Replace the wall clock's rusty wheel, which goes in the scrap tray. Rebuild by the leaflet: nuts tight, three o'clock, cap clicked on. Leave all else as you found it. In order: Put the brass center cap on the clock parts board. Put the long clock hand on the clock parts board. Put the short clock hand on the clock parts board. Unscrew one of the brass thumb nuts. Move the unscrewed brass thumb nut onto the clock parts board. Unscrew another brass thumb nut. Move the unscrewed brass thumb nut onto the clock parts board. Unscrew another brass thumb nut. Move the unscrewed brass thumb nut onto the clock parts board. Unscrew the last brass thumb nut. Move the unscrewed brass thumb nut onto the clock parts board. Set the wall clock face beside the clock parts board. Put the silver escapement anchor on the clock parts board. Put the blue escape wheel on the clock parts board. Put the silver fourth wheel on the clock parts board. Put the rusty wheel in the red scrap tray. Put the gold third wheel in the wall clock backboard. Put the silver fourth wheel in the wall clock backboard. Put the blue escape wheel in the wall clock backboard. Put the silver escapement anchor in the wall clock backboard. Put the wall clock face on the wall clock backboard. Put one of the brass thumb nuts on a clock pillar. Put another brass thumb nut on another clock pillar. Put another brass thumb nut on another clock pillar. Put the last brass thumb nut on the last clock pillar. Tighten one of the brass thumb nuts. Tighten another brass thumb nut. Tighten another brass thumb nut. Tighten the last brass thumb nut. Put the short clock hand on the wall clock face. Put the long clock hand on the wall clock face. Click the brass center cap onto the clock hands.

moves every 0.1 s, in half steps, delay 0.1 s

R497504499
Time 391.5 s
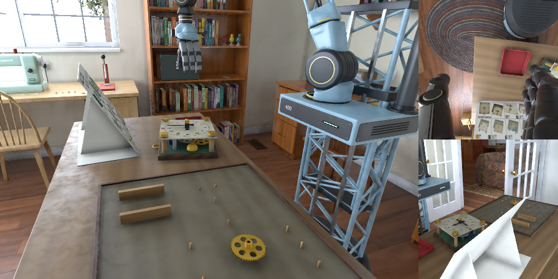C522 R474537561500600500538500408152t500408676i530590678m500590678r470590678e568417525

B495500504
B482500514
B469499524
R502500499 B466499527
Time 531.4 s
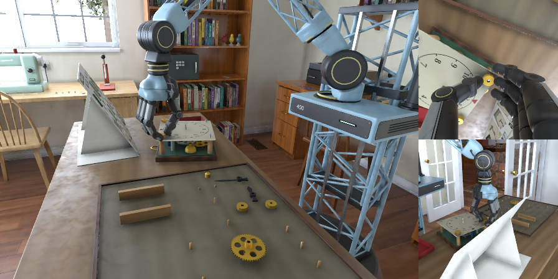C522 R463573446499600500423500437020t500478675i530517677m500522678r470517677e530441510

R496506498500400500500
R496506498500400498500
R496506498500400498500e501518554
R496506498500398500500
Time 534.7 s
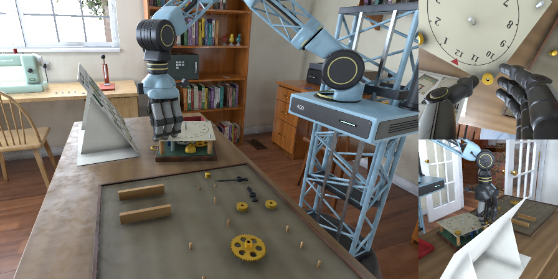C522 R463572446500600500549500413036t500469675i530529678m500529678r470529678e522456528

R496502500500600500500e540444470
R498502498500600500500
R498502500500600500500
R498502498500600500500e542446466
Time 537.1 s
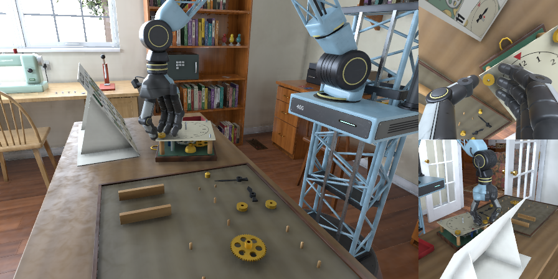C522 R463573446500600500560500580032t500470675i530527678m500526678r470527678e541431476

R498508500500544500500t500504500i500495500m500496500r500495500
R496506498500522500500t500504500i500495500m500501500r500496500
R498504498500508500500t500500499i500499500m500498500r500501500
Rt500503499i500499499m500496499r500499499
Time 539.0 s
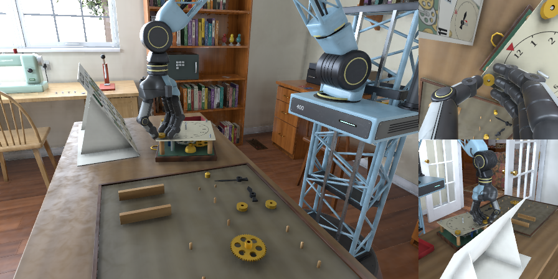C522 R463573446500600500576500565021t500478675i530518677m500523679r470516677e542431473

R498504500500420500500e512484543
R498504500500404500500t500506498
R498504500500398500500t500507498m500493498r500499500
R498504500500396498500
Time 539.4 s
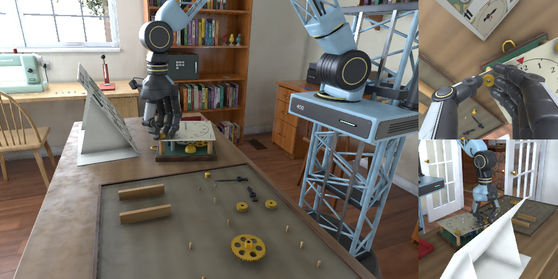C522 R463573446499600500535500594021t500478676i530517677m500522678r470516677e540432479

R498504500500394498500e509490553
R498504500500392500500m500493498
R498504500500394500500
R498504500500394500500e507492554
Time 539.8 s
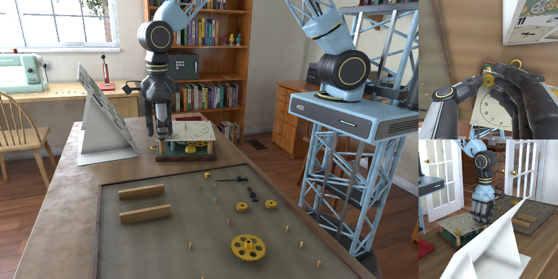C522 R463573446500600500463500593020t500478676i530517677m500522678r470515677e537433487

R496504500500394498500
R496504502500394498500
R496504500500394500500
R496504500498394500500e507500558
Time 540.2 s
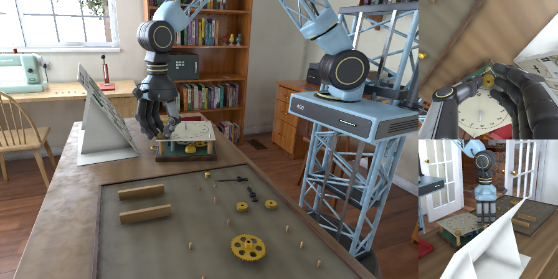C522 R463573446500600501410500543020t500478676i530517677m500522678r470515677e534435496

R496506502498394500500
R496506502500396500500
R496504500500396500500e505506554
R494504500500398500500
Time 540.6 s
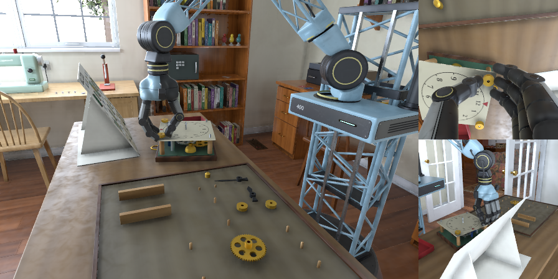C522 R463573446499600500404499472020t500478676i530517677m500522678r470515677e532439505

R494506500500398498500
R494504498500398500500e501510554
R494506498500398500500
R496504500500400500500e503516558
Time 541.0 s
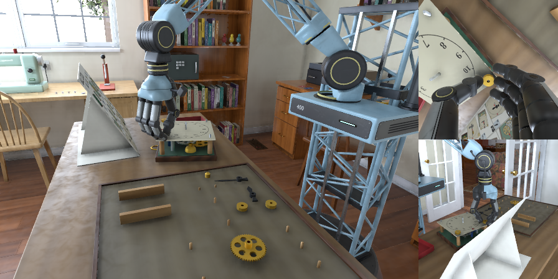C522 R463573446500600500454500411020t500478676i530517677m500521678r470515677e527446517

R496506498500400500500
R496506498500400500500
R496504496500400500500e501518550
R496506496500402498500i500499500m500492498r500499500
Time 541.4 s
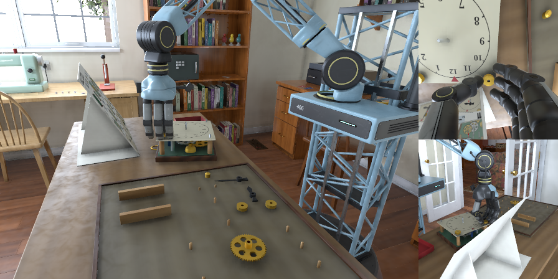C522 R463573447499600500514500401020t500479676i530517677m500522678r470515677e525451523

R496506496500404498500
R498504496500404500500e501522548
R498504496500402500500
R498506498500402500500t500506498m500493498
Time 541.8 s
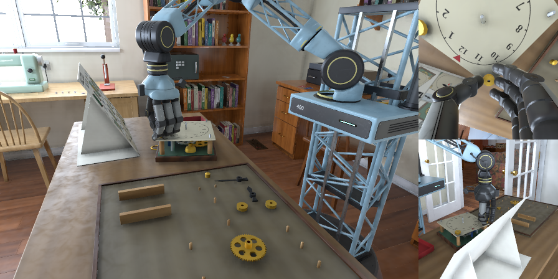C522 R463573446500600501573501431020t500478676i530516677m500522679r470514677e521459531

R498506496500412500500t500503499m500497499e506520540
R498504496500428500500t500499500m500499500
R498506498500454498500i500501500m500501500r500501500
Rt500499500i500502500r500502500
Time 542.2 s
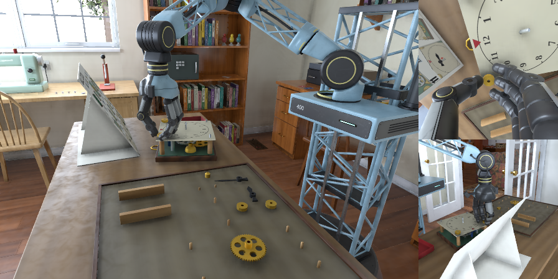C522 R463573446499600500600501490022t500478676i530516677m500523679r470514677e518467537

R498506498500496500500t500499500m500501500
R498504498t500498500i500503500m500502500r500503500
Rt500494500i500507500m500506499r500507500
Rt500490500i500510501m500508499r500512501
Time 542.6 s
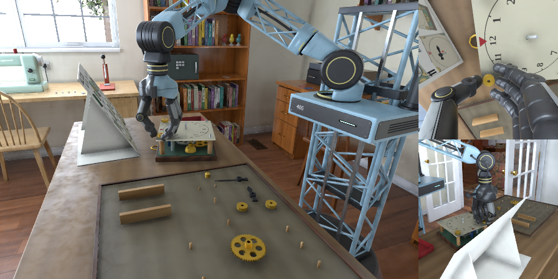C522 R463573446499600500600501495024t500476676i530518677m500524679r470516677e518468537

Rt500493500i500509501m500505499
Rt500496500i500506501m500501500r500507501
R498502498500506500500
R498500498500522500500r500502500
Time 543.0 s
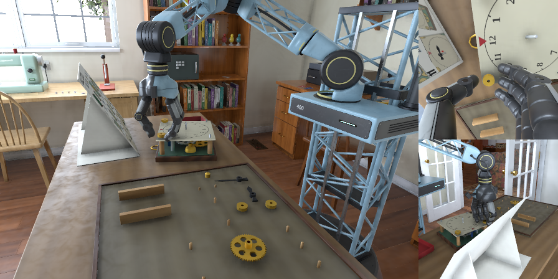C522 R463573446499600500600501494038t500469676i530527678m500530678r470527678e518468537

R498498498500544500500i500501500e526464503
R496496500500570500500r500501500
R496498500500588498500
R496500500500594498500e535440482
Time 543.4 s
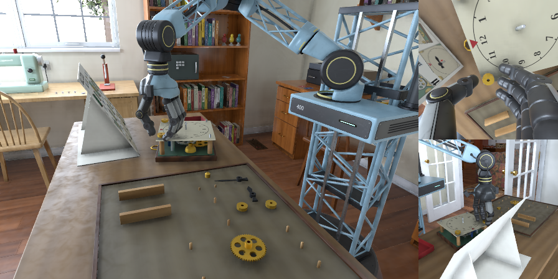C522 R463573446499600500594501467037t500468676i530529678m500529678r470529678e519464535

R498502498500596500500
R498502500500596500500e537442480
R498502498500598500500
R496502498500598500500
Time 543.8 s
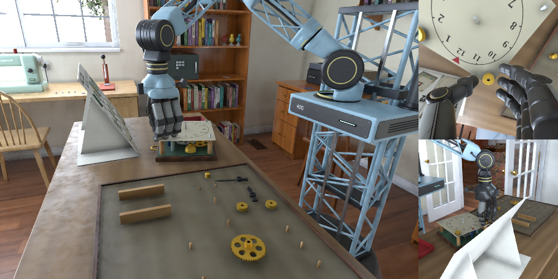C522 R463572446500600500553501415037t500468676i530529678m500529678r470529678e522456528

R496502500500598500500e540444472
R498502500500598500500
R498504500500600500500
R498502498500602500500e542448466
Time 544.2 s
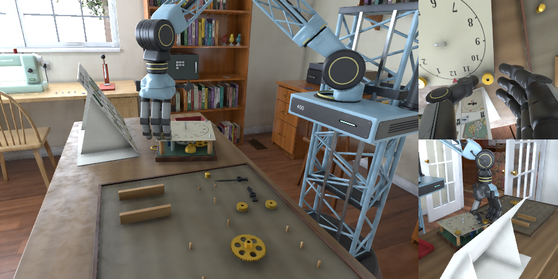C522 R463572446500600500487500401037t500468676i530529678m500529678r470529678e526448520

R498502498500602500500
R498504502500602500500
R498502498500602500500e540452464
R498502498500604500500
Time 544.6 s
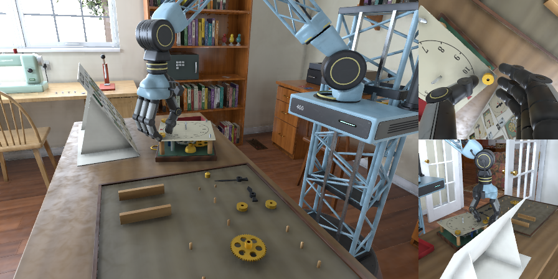C522 R463573446500600500419500441037t500468676i530529678m500529678r470529678e530441509

R496502500500604500500
R496504498500604500500e540460462
R498502498500602500500
R498504500500602500500
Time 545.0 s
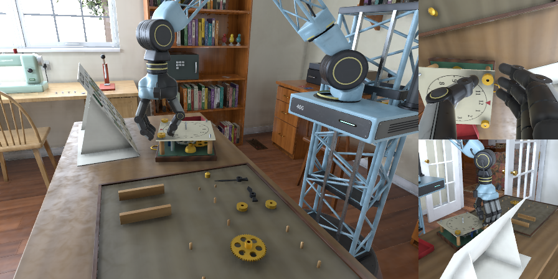C522 R463572446500600500400500501037t500468676i530529678m500529678r470529678e533437502

R498502500500604500500e540464464
R498504498502604500500
R496502500502604500500
R496504498500602500500e538470466
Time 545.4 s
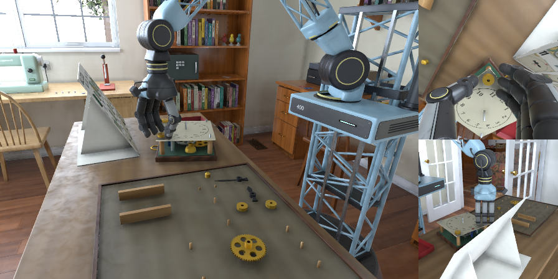C522 R463573446500600500426500567037t500468676i530529678m500529678r470529678e536434493

R498506498500602500500t500501500
R498508500500598500500t500504500i500496500m500496500r500497500e534474472
R498508498502588500500t500507500i500493500m500493500r500493500e534476474
R498508498502568500500t500510500i500490500m500490500r500490500
